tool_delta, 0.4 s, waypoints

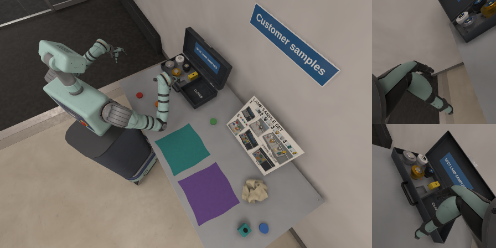R -103 1034 796, 0 100 -1, 56 1 83, 81, tips 13 -11 103, 18 90 104, 3 90 106. L -514 1027 1063, 0 100 0, -54 0 -84, 81, tips 13 11 103, 18 -89 104, 3 -89 105. Base. Camera 1207, -1 90 44, 100 2 0

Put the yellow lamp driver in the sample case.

R499500500500500500500t500499500i500500500m500499500 L501500500500500500500t500499501i500501500m500500500 B442416445
